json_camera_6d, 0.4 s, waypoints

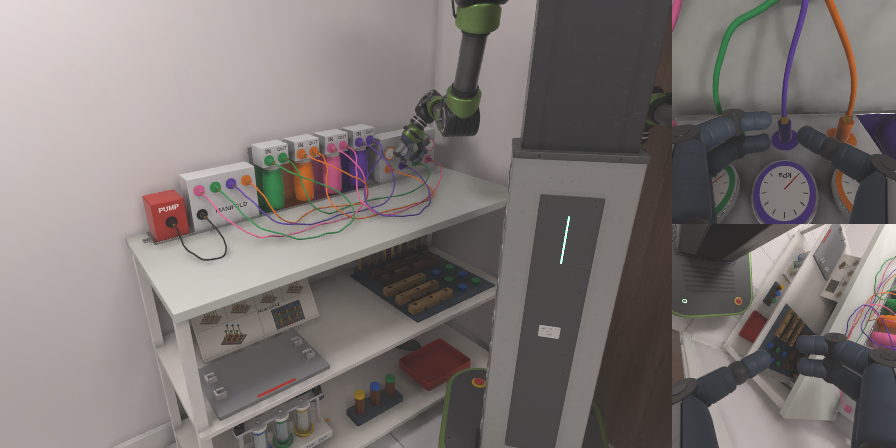R 690 -110 1289, -61 70 38, -78 -61 -13, 22, tips 0 -20 129, 12 19 131, -12 19 130. L 273 -231 1784, -6 82 57, -90 20 -39, 22, tips 0 20 129, 12 -19 131, -12 -19 130. Base. Camera 591, -4 -92 -40
{"right": {"position": [0.690, -0.110, 1.289], "rotation": [-0.138, 0.374, -0.917, -0.782, -0.609, -0.131], "gripper": 0.022, "thumb": [0.000, -0.020, 0.129], "index": [0.012, 0.019, 0.131], "middle": [-0.012, 0.019, 0.130]}, "left": {"position": [0.273, -0.231, 1.784], "rotation": [0.437, 0.537, -0.721, -0.897, 0.203, -0.392], "gripper": 0.022, "thumb": [0.000, 0.020, 0.129], "index": [0.012, -0.019, 0.131], "middle": [-0.012, -0.019, 0.130]}, "base": [0.000, 0.000, 0.000]}

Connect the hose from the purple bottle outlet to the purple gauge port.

{"right": {"position": [0.690, -0.110, 1.288], "rotation": [-0.138, 0.375, -0.917, -0.782, -0.609, -0.132], "gripper": 0.022, "thumb": [0.000, -0.020, 0.129], "index": [0.012, 0.019, 0.131], "middle": [-0.012, 0.019, 0.131]}, "left": {"position": [0.336, -0.264, 1.658], "rotation": [0.122, 0.579, -0.806, -0.993, 0.081, -0.091], "gripper": 0.022, "thumb": [0.000, 0.020, 0.130], "index": [0.012, -0.019, 0.131], "middle": [-0.012, -0.019, 0.131]}, "base": [0.000, 0.000, 0.000]}
